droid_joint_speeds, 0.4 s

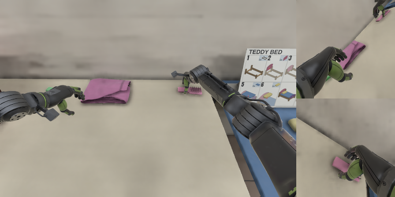R joints 63 18 -63 41 38 -46 35, 716 -214 32, 6 0 -100, 99 -10 6, 60, tips 15 9 124, 21 84 126, 4 84 125, -13 84 121, -27 87 109. L joints 60 81 -75 120 51 -32 36, 477 296 156, 24 -9 -97, -90 34 -26, 56, tips 15 -12 124, 21 -82 125, 4 -82 125, -12 -83 121, -28 -85 109. Torso joints 427. Base. Head 0 48. Camera 102 2 614, 67 0 -74, 0 -100 0

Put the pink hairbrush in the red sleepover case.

[-0.01, -0.04, 0.00, -0.10, 0.00, 0.07, -0.03, 0.37, 0.000, 0.000, 0.000, 0.000, 0.000, 0.000, 0.000, 0.000, 0.000, 0.000, 0.000, 0.000, 0.000, 0.000, 0.000, 0.00, 0.00, 0.00, 0.00, 0.00, 0.00, 0.00, 0.42, 0.000, 0.000, 0.000, 0.000, 0.000, 0.000, 0.000, 0.000, 0.000, 0.000, 0.000, 0.000, 0.000, 0.000, 0.000, 0.000, 0.000, 0.000, 0.000, 0.00, 0.00]
